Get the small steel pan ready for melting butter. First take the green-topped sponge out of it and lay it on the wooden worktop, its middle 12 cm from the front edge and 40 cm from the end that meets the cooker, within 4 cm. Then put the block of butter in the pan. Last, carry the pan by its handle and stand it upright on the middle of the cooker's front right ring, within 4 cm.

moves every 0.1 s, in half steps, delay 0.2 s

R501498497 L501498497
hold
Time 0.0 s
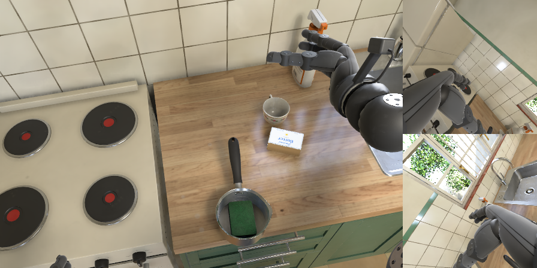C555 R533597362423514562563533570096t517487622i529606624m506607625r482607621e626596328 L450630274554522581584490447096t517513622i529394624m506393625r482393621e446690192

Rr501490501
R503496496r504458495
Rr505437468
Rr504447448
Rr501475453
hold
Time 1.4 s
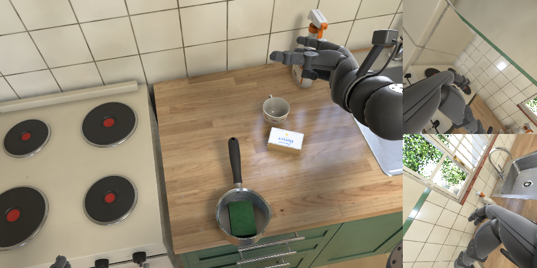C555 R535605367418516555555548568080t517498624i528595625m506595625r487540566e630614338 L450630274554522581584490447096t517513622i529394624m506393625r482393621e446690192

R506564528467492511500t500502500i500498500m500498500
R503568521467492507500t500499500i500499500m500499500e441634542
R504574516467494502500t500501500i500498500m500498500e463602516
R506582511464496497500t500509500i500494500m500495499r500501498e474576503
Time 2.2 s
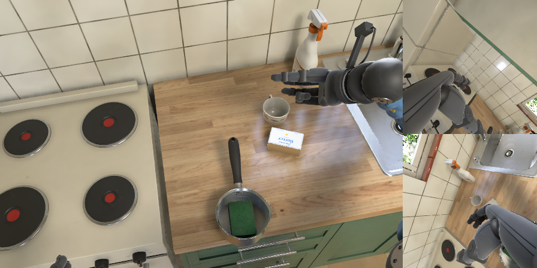C555 R537635376411530534544580542064t517507624i527587625m506588624r487541565e616658351 L450630274554522581584490447096t517513622i529394624m506393625r482393621e446690192

R485554469481502474500e517428502
R493536474488504479500e497452506
R495528478492504482500e469492515
R491526480492502482500e452514520
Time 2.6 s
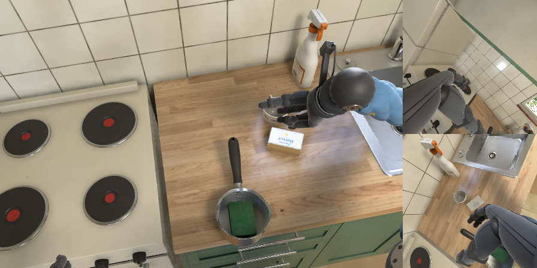C555 R533652371419552528559577526070t517504624i528590625m506591624r487540567e619650351 L450630274554522581584490447096t517513622i529394624m506393625r482393621e446690192

R487524477492500482500e453510519
R487520475495500482500e465490515
R488520475496502484500e475478512
R491522475495502482500e474470510
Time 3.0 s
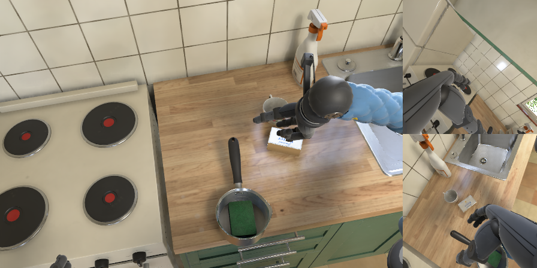C555 R531659366429566526571568520071t517504624i528590625m506591624r487540567e610648355 L450630275554522581584490447096t517513622i529394624m506393625r482393621e446690192

R489522476497502481500e472470511
R489520476497502481500e469466510
R488520475496502480500e466464509 Le500500500
R487518473496502480500e461464508 Le500498500
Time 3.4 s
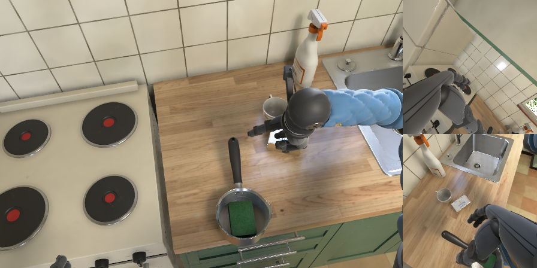C555 R529664362438574525578560517071t517504624i528590625m506591624r487540567e606643356 L450630274554522581584490447096t517513622i529394624m506393625r482393621e446690192

R483526466495502475500e446460509 Le500498500
R480536459493504467500e427454508 Le501500502
R477540453493504463500e409458504
R476540452495504462500e402464499
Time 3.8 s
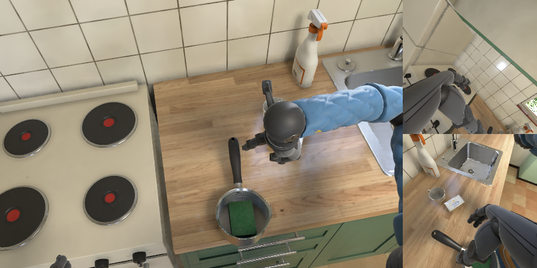C555 R526671355454586523589544513071t517504624i528590625m506591624r487540567e593632359 L450630274554522581584490447096t517513622i529394624m506393625r482393621e446690192

R475542450495504462500e397476495
R475544450496504463500e392480486
R475544450494504464500e395484480
R476542452493504467500e401502477
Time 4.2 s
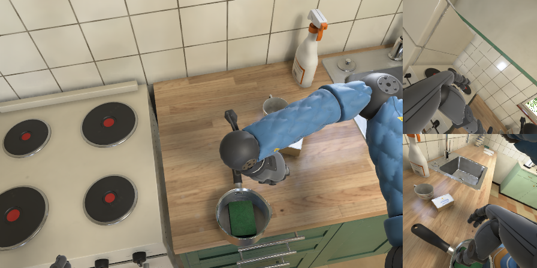C555 R521681345482596521598517509071t517504624i528590625m506591624r487540567e571626357 L450630274554522581584490447096t517513622i529394624m506393625r482393621e446690192

R481534460494504473500e420514480
R489526472496502480500e446512484
R495514482498502488500
R496508489
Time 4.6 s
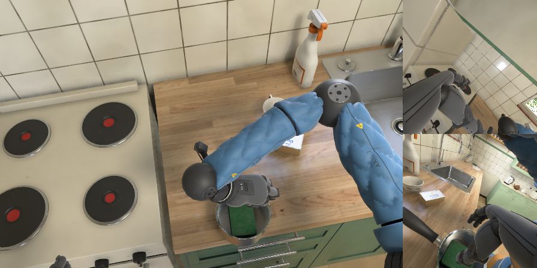C555 R517690336505598517600494505071t517504624i528590625m506591624r487540567e554627353 L450630274554522581584490447096t517513622i529394624m506393625r482393621e446690192

R499502494499500498500
hold
hold
hold
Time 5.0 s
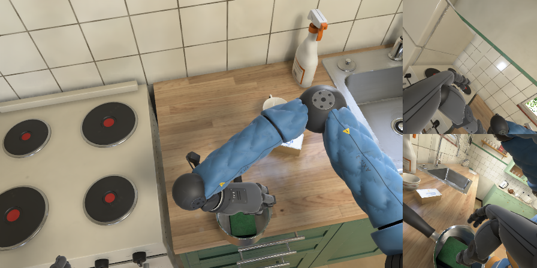C555 R516692334510598516599489505071t517504624i528590625m506591624r487540567e551628352 L450630274554522581584490447096t517513622i529394624m506393625r482393621e446690192

hold
R504496498
R504494498
hold
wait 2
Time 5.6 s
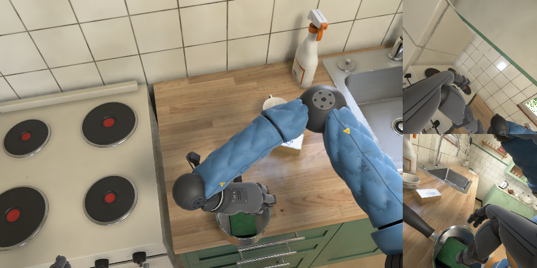C555 R516692334510598516599489505071t517504624i528590625m506591624r487540567e551627352 L450630274554522581584490447096t517513622i529394624m506393625r482393621e446690192

R495520498500498500500e487498493
R487544498e469498485
R490552499500498500500e470500487
R497550499e474502489
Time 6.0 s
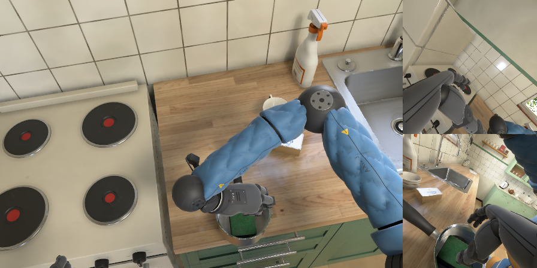C555 R515695334510598516599489506071t517504624i528590625m506591624r487540567e550627352 L450630274554522581584490447096t517513622i529394624m506393625r482393621e446690192

R502550499e480516493
R502550499e485528497
R502544499e487526498
R502536499
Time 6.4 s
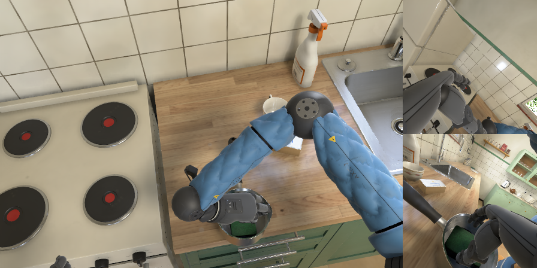C555 R514707334510598516599489506071t517504624i528590625m506591624r487540567e545628350 L450630274554522581584490447096t517513622i529394624m506393625r482393621e446690192

R503520496
hold
hold
Rt500501500i500498500m500497500
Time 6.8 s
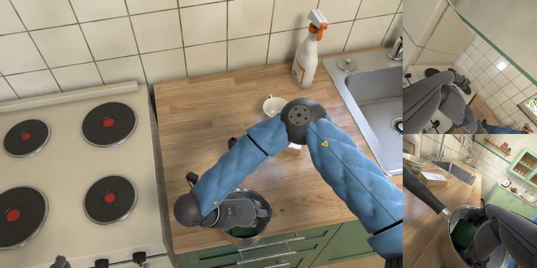C555 R514714334510598516599489506071t517504624i528590625m506591624r487540567e543633349 L450630274554522581584490447096t517513622i529394624m506393625r482393621e446690192

R502498499t500503500i500495500m500495500
Rm500495500
Ri500495500m500495500
Rt500503500i500496500m500496500
Rt500510500i500495500m500495500r500500499
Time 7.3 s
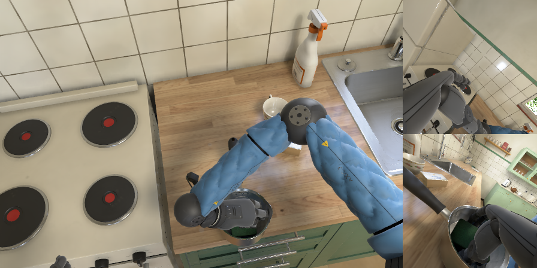C555 R514714334510598516599489506063t517505624i527585625m506585625r487540567e543633349 L450630274554522581584490447096t517513622i529394624m506393625r482393621e446690192

Rt501523498i499490499m500490498r500500497
Rt502534495i499485499m500486497
R502492499t502531496r500500497
R502468499t502528495i499484498m500484497r500500497
R502442499t502519497i499488499m500488498r500500497
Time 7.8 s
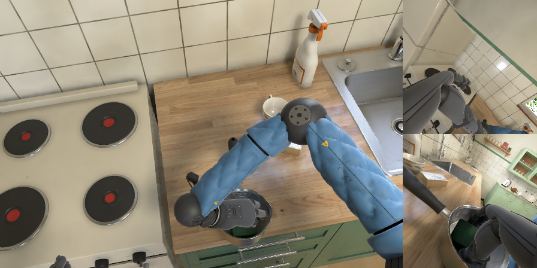C555 R514713334510598516599489506054t516512624i527582625m506582624r487540564e543633349 L450630274554522581584490447096t517513622i529394624m506393625r482393621e446690192

R501422497t502511498i500492499m500493499r500500497
R502416499t501505500i500496500m500496500r500500497
R502428499t501501500i500498500m500499500e512450493
R504448498t500499500i501500500r500501498e501450486
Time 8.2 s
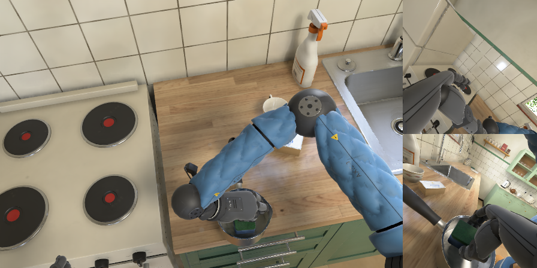C555 R514698334509598516599490506047t517515623i526578624m506578624r487540560e547625350 L450630274554522581584490447096t517513622i529394624m506393625r482393621e446690192

R501472497t500498500i500501500m500501500e496470489
Rt500503500i500497500m500497500r500501500
R502498499t500503500r500500502
Rt500502500r500500503
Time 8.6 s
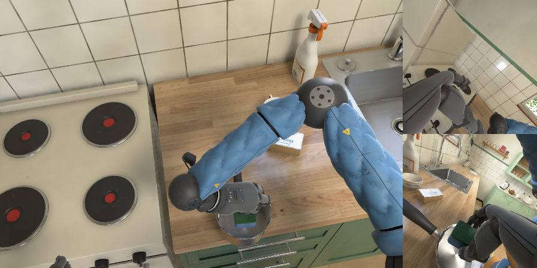C555 R514691334509598516599489506049t517513624i526579625m506578624r487541558e548617348 L450630274554522581584490447096t517513622i529394624m506393625r482393621e446690192

R504496500i500498500m500499500r500500504
R518492508500510500500t500502500i500499500m500499500
R535490517500520500500t500502500r500500503
R550488525500528500500
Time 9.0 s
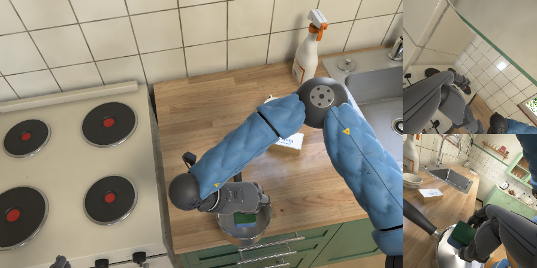C555 R515691335510598516599489503049t517512624i526577625m506577624r487541562e549617349 L450630274554522581584490447096t517513622i529394624m506393625r482393621e446690192

R559488529500534500500r500499502
R561488532500538500500t500502500
R561492532500538500500
R561494532502536499500
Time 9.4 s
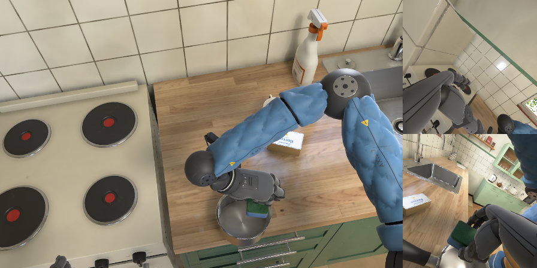C555 R526689340513598513598489483049t517512624i526578625m506577625r487540565e559618353 L450630274554522581584490447096t517513622i529394624m506393625r482393621e446690192

R563498532502536499500t500502500
R561502532500536500500r500500501e571510509
R561506532500536500500
R561510532502536499500
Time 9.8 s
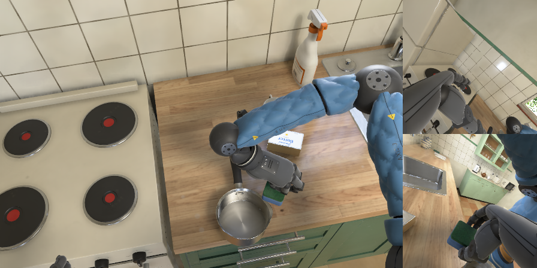C555 R539689348516598510589490456049t517512624i526578625m506577625r487540565e576620357 L450630274554522581584490447096t517513622i529394624m506393625r482393621e446690192

R561514532502538499500
R561520532500538500500
R560530531500536500500
R554552527500532500500e549548498
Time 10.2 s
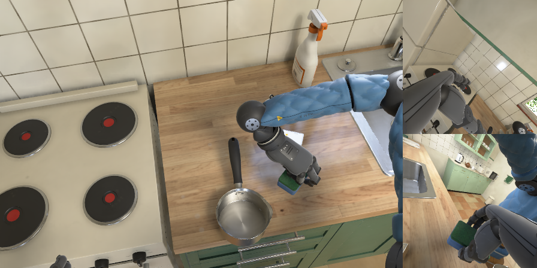C555 R552692355518598505573490433049t517512624i526578625m506577625r487540566e592625357 L450630274554522581584490447096t517513622i529394624m506393625r482393621e446690192

R547572522502526499500e532552501
R530574513502516499500e511536503 L501498497
R512564505500508500500e494524501
R502546499e486520503
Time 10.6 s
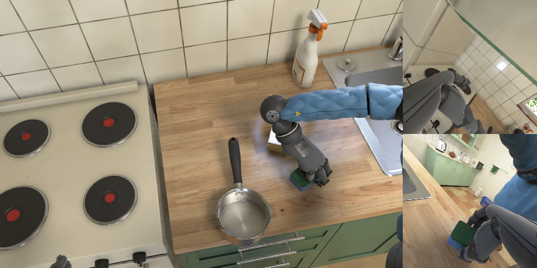C555 R564707361519598500556490418050t517512624i526578625m506577625r487540566e604637357 L450630274554522581584490447096t517513622i529394624m506393625r482393621e445690192

R501528497t500502500m500499500e490514503
R503512496t500501500i500499500
Rt500499500i500501500m500501500
Rt500499500i500502500m500502500
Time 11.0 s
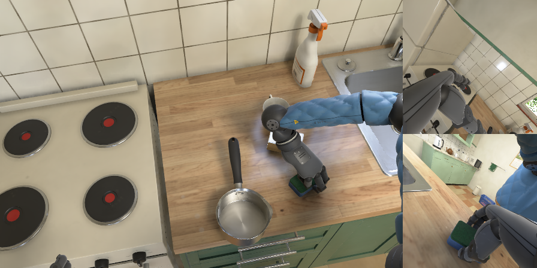C555 R564715362519598500555489417050t517511624i526578625m506577625r487540566e602640357 L450630274554522581584490447096t517513622i529394624m506393625r482393621e446690192

Rt500498500i500503500m500503500
Rt500497500i500503500m500503500
Rt500494500i501507500m500507500
Rt500491500i501511500m500511500
Rt500494500i501509500r500500501
Rt500498500
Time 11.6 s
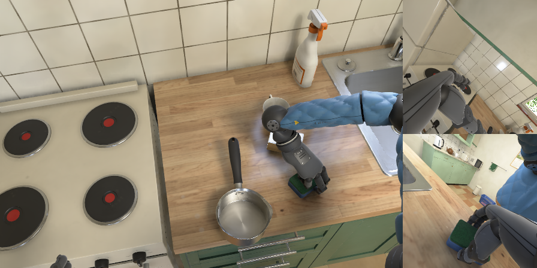C555 R564715362519598500555489417058t517508624i527582625m506582625r487540566e602640357 L450630274554522581584490447096t517513622i529394624m506393625r482393621e446690192

hold
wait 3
R498496496
hold
hold
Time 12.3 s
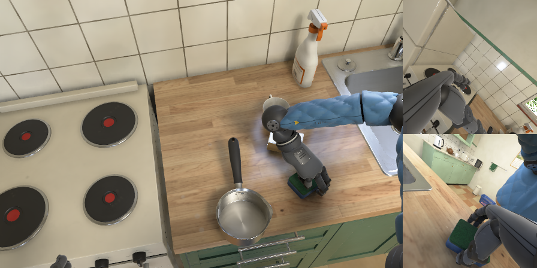C555 R564715362519598500555489417072t517503624i528591625m506591625r487540567e602640357 L450630274554522581584490447096t517513622i529394624m506393625r482393621e446690192

hold
R501470497
R502440499t500496500i500504500m500504500
R499424507500508504500
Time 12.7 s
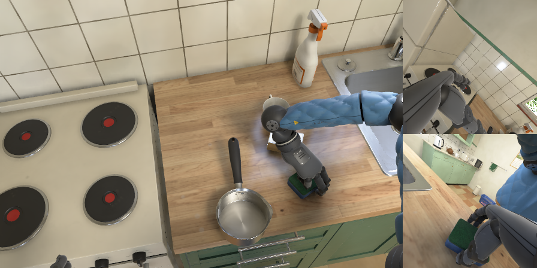C555 R564713362519598500555489417072t517503624i528591625m506591625r487540567e603639357 L450630274554522581584490447096t517513622i529394624m506393625r482393621e446690192

R497424520499518510500
R498444529497526515500
R498470533496530518500
R497488536496530518500
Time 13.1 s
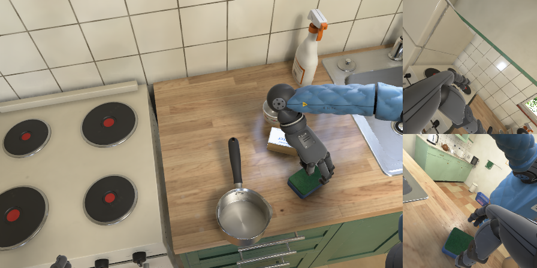C555 R563699365513599498548492413079t516499624i528595625m506595625r487540567e607638356 L450630274554522581584490447096t517513622i529394624m506393625r482393621e446690192

R497494536498530517500
R496498534498530517500
R497500531496532518500
R498500533496532518500
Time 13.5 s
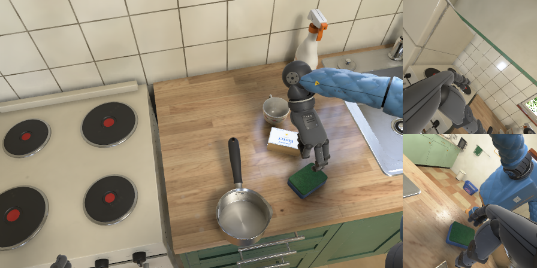C555 R562697374497600493525494403080t516499624i528595625m506595625r487540567e611639354 L450630274554522581584490447096t517513622i529394624m506393625r482393621e446690192

R498500533498530517500
R497500531498530517500
R497502531496530518500
R498502533497530520500
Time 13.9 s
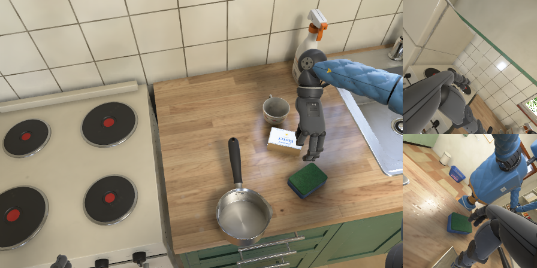C555 R561698381484598493505493400080t516499624i528595625m506595625r487540567e612640354 L450630274554522581584490447096t517513622i529394624m506393625r482393621e446690192

R496500534499530519500
R497500531498530517500
R497500527497528515500
R497500520500520512500
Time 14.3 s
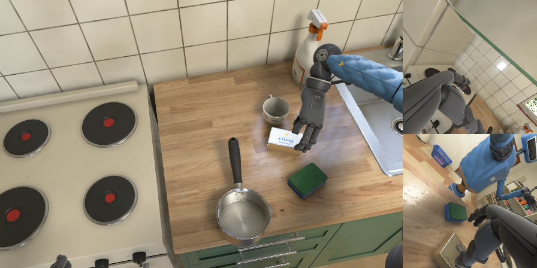C555 R559699389469595496483490402080t516499624i528595625m506595625r487540567e613641353 L450630274554522581584490447096t517513622i529394624m506393625r482393621e446690192

R498498513499514507500
R499498507500508504500
R499498503500504504500
hold
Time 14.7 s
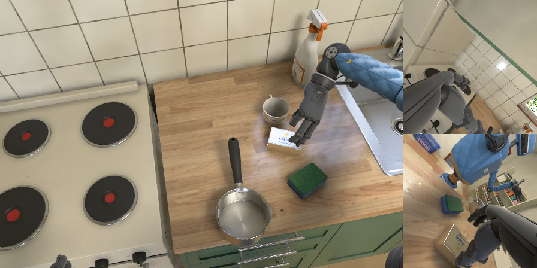C555 R558699394461592499470486406080t516499624i528595625m506595625r487540567e614642353 L450630274554522581584490447096t517513622i529394624m506393625r482393621e446690192

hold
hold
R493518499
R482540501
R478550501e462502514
